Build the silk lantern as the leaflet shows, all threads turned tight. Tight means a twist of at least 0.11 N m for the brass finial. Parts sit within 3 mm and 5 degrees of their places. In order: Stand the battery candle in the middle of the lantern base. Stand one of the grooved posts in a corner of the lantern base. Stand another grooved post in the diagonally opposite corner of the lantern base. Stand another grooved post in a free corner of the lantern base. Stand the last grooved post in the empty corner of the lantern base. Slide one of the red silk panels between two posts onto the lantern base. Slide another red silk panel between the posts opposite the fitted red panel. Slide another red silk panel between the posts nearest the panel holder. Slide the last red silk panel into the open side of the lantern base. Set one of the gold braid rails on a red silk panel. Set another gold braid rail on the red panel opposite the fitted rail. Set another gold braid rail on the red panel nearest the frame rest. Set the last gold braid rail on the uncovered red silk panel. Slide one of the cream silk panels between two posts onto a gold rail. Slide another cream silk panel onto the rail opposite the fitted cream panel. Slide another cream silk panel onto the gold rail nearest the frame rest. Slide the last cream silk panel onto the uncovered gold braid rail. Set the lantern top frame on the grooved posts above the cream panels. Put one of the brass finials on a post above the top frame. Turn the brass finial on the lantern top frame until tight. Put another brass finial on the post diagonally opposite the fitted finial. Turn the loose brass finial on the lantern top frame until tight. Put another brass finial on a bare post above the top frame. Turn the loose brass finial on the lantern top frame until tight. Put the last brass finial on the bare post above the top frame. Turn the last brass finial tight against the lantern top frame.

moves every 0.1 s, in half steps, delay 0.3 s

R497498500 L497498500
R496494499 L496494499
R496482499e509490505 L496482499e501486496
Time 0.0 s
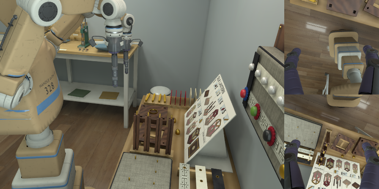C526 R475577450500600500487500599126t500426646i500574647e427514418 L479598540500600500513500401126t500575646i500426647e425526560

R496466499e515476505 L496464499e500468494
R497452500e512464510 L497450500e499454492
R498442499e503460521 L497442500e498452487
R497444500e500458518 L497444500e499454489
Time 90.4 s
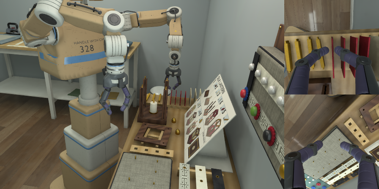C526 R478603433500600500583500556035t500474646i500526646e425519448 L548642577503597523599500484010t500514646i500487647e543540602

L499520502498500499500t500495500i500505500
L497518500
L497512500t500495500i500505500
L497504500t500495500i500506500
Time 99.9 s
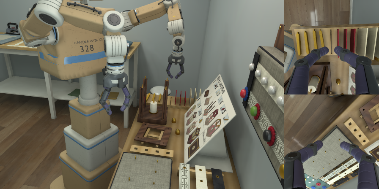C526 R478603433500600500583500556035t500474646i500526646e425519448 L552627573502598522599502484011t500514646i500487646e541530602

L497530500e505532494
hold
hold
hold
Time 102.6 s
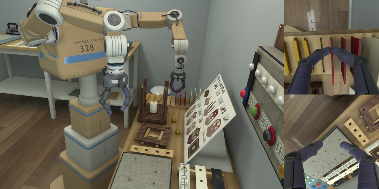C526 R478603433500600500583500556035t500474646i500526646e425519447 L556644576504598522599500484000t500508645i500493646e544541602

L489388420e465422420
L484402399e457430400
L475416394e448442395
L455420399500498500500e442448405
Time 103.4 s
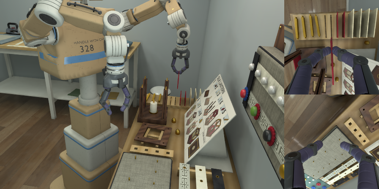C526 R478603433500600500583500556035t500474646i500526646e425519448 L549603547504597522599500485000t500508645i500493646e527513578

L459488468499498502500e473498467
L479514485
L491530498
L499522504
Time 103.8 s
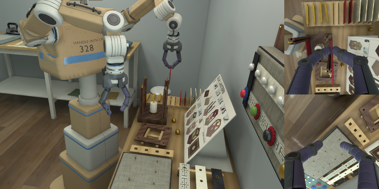C526 R477603433500600500583500556035t500474646i500526646e425519448 L536594534504597522599499485000t500508645i500493646e518508569

L499508504
hold
hold
hold
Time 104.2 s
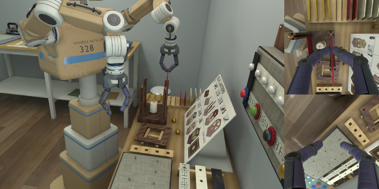C526 R478603433500600500583500556035t500474646i500526646e425519448 L534598532503597522599500486000t500508645i500493646e519510568

hold
L499498504
L499498507
hold
hold
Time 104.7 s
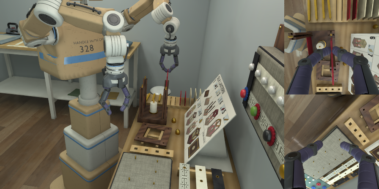C526 R477603433500600500583500556035t500474646i500526646e425519448 L534598532503598522599500486000t500508645i500493646e519510568

hold
L497500503
L496504505496500499500
L496508505494498500500
L496508505
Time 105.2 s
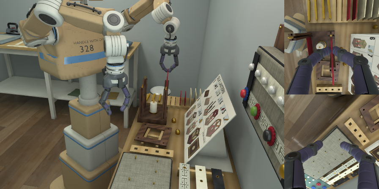C526 R477603433500600500583500556035t500474646i500526646e425519448 L534598533503598522599500486000t500508645i500493646e519510569

L497506503
L499506502
L499506502
L497506503
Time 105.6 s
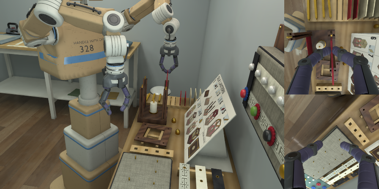C526 R477603433500600500583500556035t500474646i500526646e425519448 L534600533503598520599500487000t500508645i500493646e521511570

L497504503
L497502503
hold
hold
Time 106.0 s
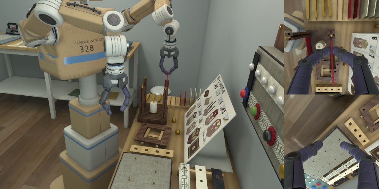C526 R477603433500600500583500556035t500474646i500526646e425519448 L534602533503598520599500487000t500508645i500493646e522512570

hold
L497522503
L497550503
L497576503
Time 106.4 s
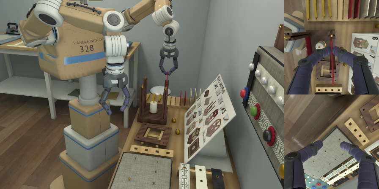C526 R477603433500600500583500556035t500474646i500526646e425519448 L534602533503598520599500487000t500508645i500493646e522512570

L499586502497502500500
L497594503e527572484
L499596504e523576483
L497592503e514574480
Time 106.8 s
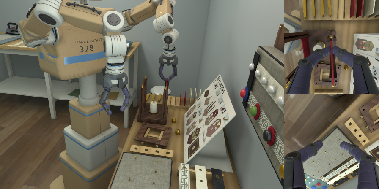C526 R477603433500600500583500556035t500474646i500526646e425519448 L534616533502598519599500487000t500508645i500493646e526521568

L499588502e513578485
L499566502e508564488
L497546503t500491495i500512494
L497522503t500497499i500504499
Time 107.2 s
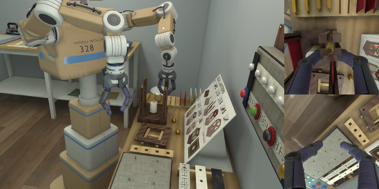C526 R477603433500600500583500556035t500474646i500526646e425519448 L534636533502598519599500486000t500508645i500493646e530536565

Lt500501500i500499500
Lt500503500i500497500
Lt500504500i500497500
hold
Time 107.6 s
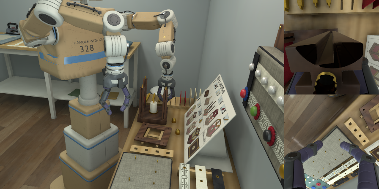C526 R477603433500600500583500556035t500474646i500526646e425519447 L534643533503598519599500486001t500509646i500492647e531541564

Li500498500
Lt500501500i500498500
Lt500501500i500498500
hold
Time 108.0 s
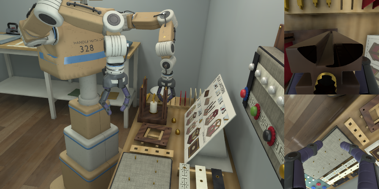C526 R477603433500600500583500556035t500474646i500526646e425519448 L534643533503598519599500486007t500513646i500489646e531541564

hold
Li500499500
hold
L497494503
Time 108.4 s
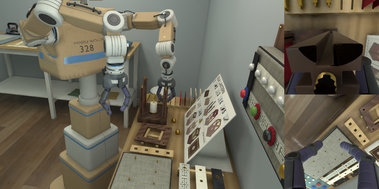C526 R477603433500600500583500556035t500474646i500526646e425519448 L534643533503598519599500486010t500514646i500487646e531541564

L497468503
L499434502
L499398502
L500378503
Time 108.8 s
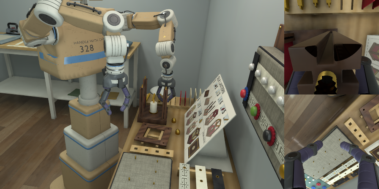C526 R477603433500600500583500556035t500474646i500526646e425519448 L534641533503598519599500486011t500514646i500487647e531540565

L510374506503500500500
L523378510e468418510
L539404513e469434505
L557440517503502500500
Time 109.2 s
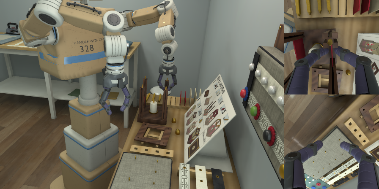C526 R477603433500600500583500556035t500474646i500526646e425519447 L535618533503598518599499486011t500514646i500486647e529525569

L578484522
L593520530
L594548547
L583564566501502498500
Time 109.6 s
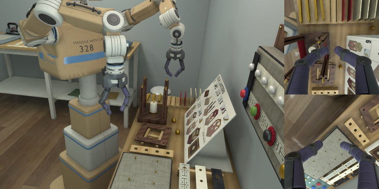C526 R477603433500600500583500556035t500474646i500526646e425519448 L547605536503598520599500485011t500514646i500486647e526517571

L554572588501502498500
L527572604e553548577
L502570612501500498500e550546595
L490570610e539542593
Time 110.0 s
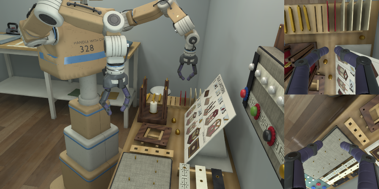C526 R478603432500600500583500556035t500474646i500526646e425519447 L563617548503598521599500485011t500514646i500487647e533525576

L486572593e529550574
L487572571501502498500e520554551
L490562539e513554524
L494548516e507548501
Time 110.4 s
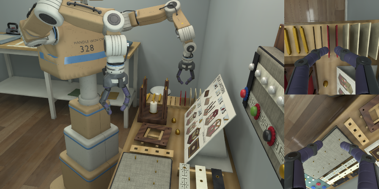C526 R477603433500600500583500556035t500474646i500526646e425519447 L563632570503598521599500484011t500514646i500486647e542534596

L496526502e504530495
L497508500500500500500
hold
hold
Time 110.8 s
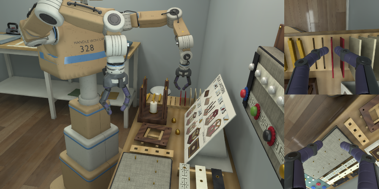C526 R478603433500600500583500556035t500474646i500526646e425519448 L563643575504597522599500484011t500514646i500486647e544543600

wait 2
L497496497
L495494496
hold
L496496499
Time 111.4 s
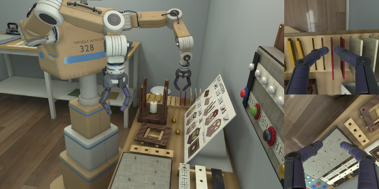C526 R478603433500600500583500556035t500474646i500526646e425519447 L563643575504597522599500484011t500514646i500486647e544543600

hold
hold
L497504500
L499510502
L499518502
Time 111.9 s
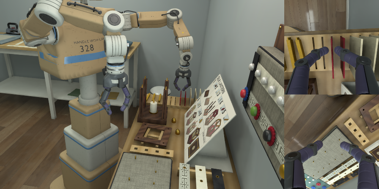C526 R478603433500600500583500556035t500474646i500526646e425519447 L562643574504597522599500484011t500514646i500486647e544543599

L497520500t500496500i500505500
L497516500
L497508500t500496500i500505500
Lt500496500i500505500
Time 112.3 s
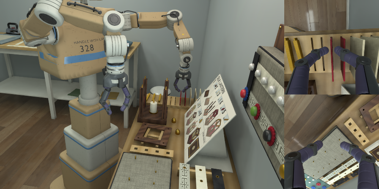C526 R478603433500600500583500556035t500474646i500526646e425519447 L563647574503597522599500484009t500513646i500487647e544545598

L497498500t500496500i500505500
L497498500t500497498i500506497
Lt500493496i500513493
L496494502t500488493i500519489
L496466502500504500500t500488494i500517491
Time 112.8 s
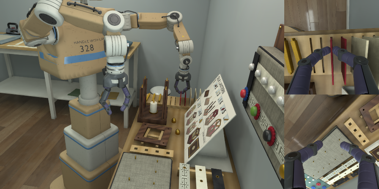C526 R478603433500600500583500556035t500474646i500526646e425519447 L563648574504597522599500484001t500509646i500491647e544546598

L497430500500512500500i500517491
L491396495500538500500
L482374490500562500500
L467368474500576500500e478412513
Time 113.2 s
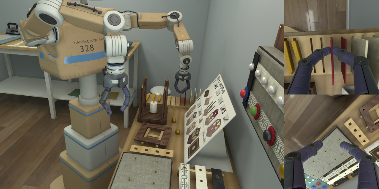C526 R478603433500600500583500556035t500474646i500526646e425519447 L563645574504598522598500482000t500508645i500493646e544542600

L451376458503580500500e468404494
L433392443503582500500e463410476
L421404432502582501500e460422466
L415420424502580501500
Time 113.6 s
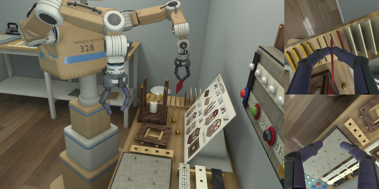C526 R478603433500600500583500556035t500474646i500526646e425519448 L559620571513598517582499442000t500508645i500493646e539525604

L410430418502580501500
L413442423502574501500
L419452428500566503500
L436472445500552503500
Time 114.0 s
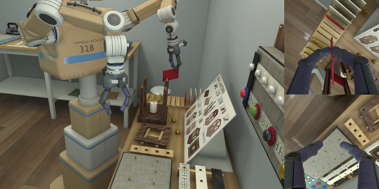C526 R477603433500600500583500556035t500474646i500526646e425519448 L544602556522597508537499407000t500508645i500493646e531510598

L456492462500536503500
L476512479499522502500
L490526494499512502500e505512485
L496522502
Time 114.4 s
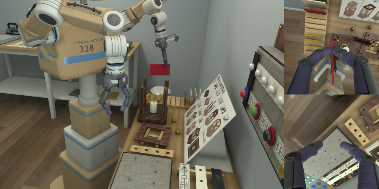C526 R477603433500600500583500556035t500474646i500526646e425519448 L529594543523597499495500400000t500508645i500493646e526505591

hold
hold
hold
hold
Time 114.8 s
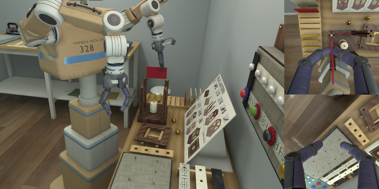C526 R478603433500600500583500556035t500474646i500526646e425519448 L528598541522597497487500401000t500508645i500493646e527507589

hold
L500498503
hold
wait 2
L496500502
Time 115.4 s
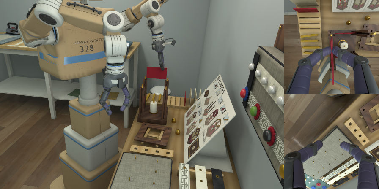C526 R477603433500600500583500556035t500474646i500526646e425519448 L528598541522598497487500401000t500508645i500493646e527507590

L497506500504500501500
L499508502
L499508502
L497506503
L496506502
L497506500
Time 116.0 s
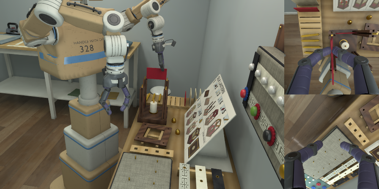C526 R477603433500600500583500556035t500474646i500526646e425519448 L528600541521598499487502401000t500508645i500493646e527508588

L499506502
L499504502
hold
hold
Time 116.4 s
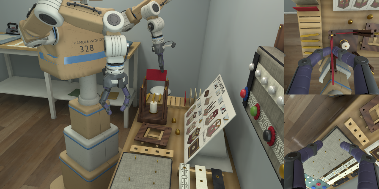C526 R477603433500600500583500556035t500474646i500526646e425519448 L528602541521598499487502401000t500508645i500493646e528509587

hold
L497524503
L499552502
L499576502
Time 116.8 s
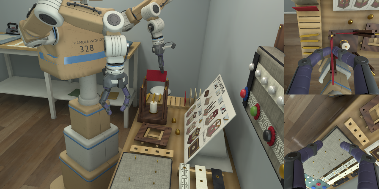C526 R477603433500600500583500556035t500474646i500526646e425519448 L528602541521598499487502401000t500508645i500493646e528509587

L499586502
L496592502
L497594503e516566466
L497592503e513568469
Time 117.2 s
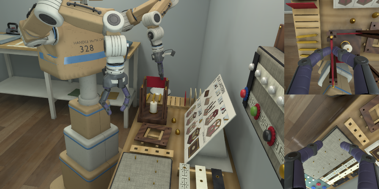C526 R477603433500600500583500556035t500474646i500526646e425519448 L528617541521598499487502401000t500508645i500493646e532518581

L497588503e520582483
L497570503e516574490
L497546503t500491496i500513494
L499520502t500497499i500504498
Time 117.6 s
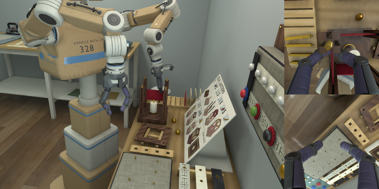C526 R477603433500600500583500556035t500474646i500526646e425519448 L528636541521598499487502401000t500508645i500493646e535533575

L497504500500500500500t500501500i500499500
Lt500503500i500497500
Lt500503500i500497500
hold
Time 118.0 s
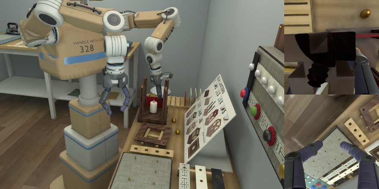C526 R477603433500600500583500556035t500474646i500526646e425519448 L528643541521598499487502401001t500509645i500492646e536539574

Li500498500
Lt500501500i500498500
Lt500502500i500498500
Lt500502501
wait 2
L499476502
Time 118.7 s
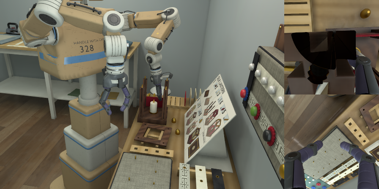C526 R477603433500600500583500556035t500474646i500526646e425519448 L528643541521598499487502401010t500514646i500487646e536539574

L498456506
L498452524
L495464549
L495480585
L499492612499496502500
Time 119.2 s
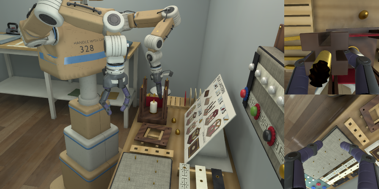C526 R477603433500600500583500556035t500474646i500526646e425519448 L527638542521598499487502401010t500514646i500487646e536535577

L510500624494470500500
L523502617487442500500
L549504597483422496500e512528637
L574504574480412493500
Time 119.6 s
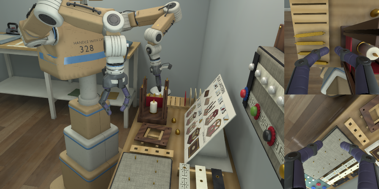C526 R477603433500600500583500556035t500474646i500526646e425519448 L528634560521598498490500401010t500514646i500487646e541533595

L592504540482408490500
L603502512483406486500
L605502488486408483500
L604502473487410481500
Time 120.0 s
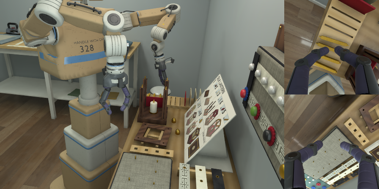C526 R477603433500600500583500556035t500474646i500526646e425519448 L540636578525597498544487411010t500514646i500487646e542539620

L588510470492420482500
L563518475496436483500e508514417
L536528483498456487500
L513532490498474490500
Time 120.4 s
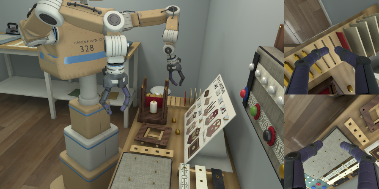C526 R478603433500600500583500556035t500474646i500526646e425519448 L562637576533594508587473458010t500514646i500487646e543541612

L500522497
L497506497
hold
L496496499500500500500
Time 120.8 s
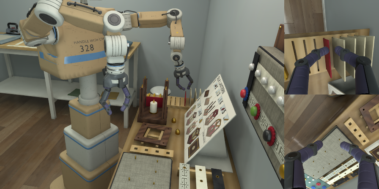C526 R478603433500600500583500556035t500474646i500526646e425519447 L569643574537592517593466485010t500514646i500487646e544545603

hold
L497498500
L498504499
L497510497
L496514499
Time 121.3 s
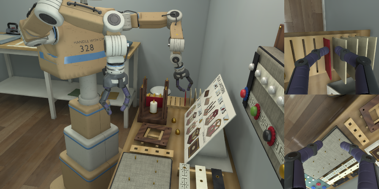C526 R478603433500600500583500556035t500474646i500526646e425519447 L569644574537591517593466485010t500514646i500487646e544545603

L497518500t500494500i500504501
L497514500
L497508500t500494500i500504500
L497502500i500506500
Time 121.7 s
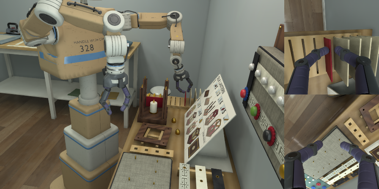C526 R478603433500600500583500556035t500474646i500526646e425519447 L569647573537591517593466485009t500513646i500488646e544547601

Lt500495498i500507497
Lt500490495i500513494
Lt500485492i500518490
L497492500t500486493
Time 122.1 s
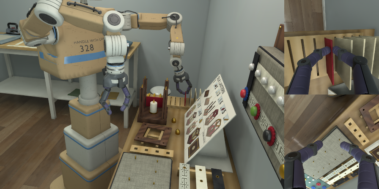C526 R477603433500600500583500556035t500474646i500526646e425519447 L569648573537591517593465485001t500509647i500491647e544548601

L497464500t500486493i500518491
L497428500500500500500
L494394498
L489372491e486418507
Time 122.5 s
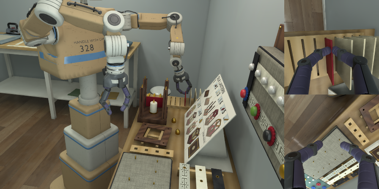C526 R478603433500600500583500556035t500474646i500526646e425519447 L569646573537591517593466485000t500508646i500492646e544547602

L477366472e476398479
L462370452502504501500e462388455
L448384432503526505500e458400454
L439402421505550512500e453412463
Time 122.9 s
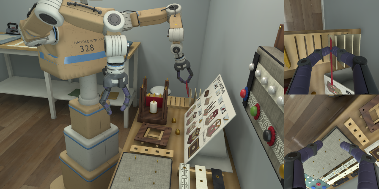C526 R478603433500600500583500556035t500474646i500526646e425519448 L567623571537592516593466485000t500507645i500492646e541531604

L429416410507570516500e453426463
L424428404510578516500
L420438397513582516500
L421448396514580515500
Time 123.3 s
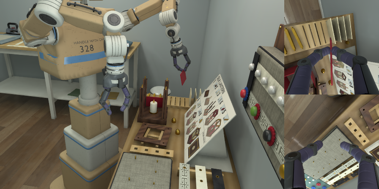C526 R477603433500600500583500556035t500474646i500526646e425519448 L556602555535594508586472457000t500507645i500492646e532512597

L419454391515582513500
L419462391515580510500e444478418
L421472396515576507500
L427488406515570505500
